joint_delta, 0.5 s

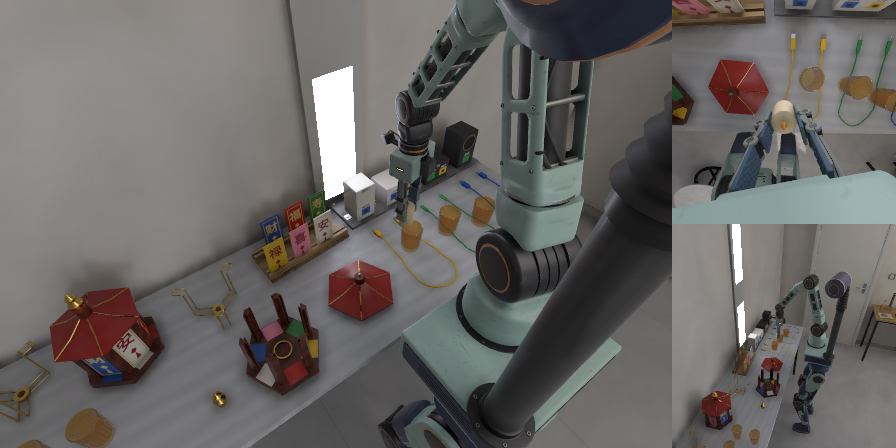R joints 18 15 4 130 -2 35 -30, 373 -91 238, 0 -1 -100, 29 -96 1, 36. Torso joints 431. Base. Camera -113 389 873, 61 -34 -71, -54 -84 -7

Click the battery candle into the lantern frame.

R342481557531482493691465 B500500500
